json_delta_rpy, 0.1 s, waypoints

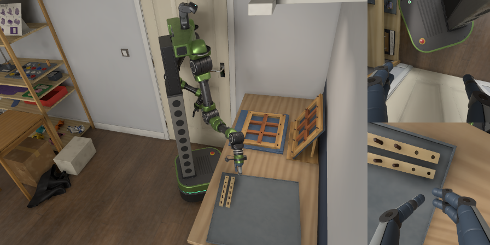R 187 -694 867, -1 2 -100, 7 100 2, 13, tips 0 -16 146, 12 15 147, -12 14 146. L 90 215 684, 7 -3 -100, -92 39 -7, 126, tips 0 75 145, 12 -74 147, -12 -74 147. Base. Camera -142 -1860 2205, 2 80 -60, 98 -13 -13

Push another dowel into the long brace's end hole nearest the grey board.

{"right": {"position": {"x": -50.7, "y": -53.6, "z": -2.8}, "rotation": {"roll": -0.4, "pitch": -0.2, "yaw": -8.0}, "grip": 0.11, "thumb": {"thumb_x": 0.0, "thumb_y": -0.9, "thumb_z": 0.1}, "index": {"index_x": 0.0, "index_y": -0.1, "index_z": 0.0}, "middle": {"middle_x": 0.0, "middle_y": 0.0, "middle_z": -0.5}}, "left": {"position": {"x": 0.3, "y": 0.7, "z": -0.2}}, "base": {"forward": 0.2, "left": 0.6, "turn_left": 0.0}}
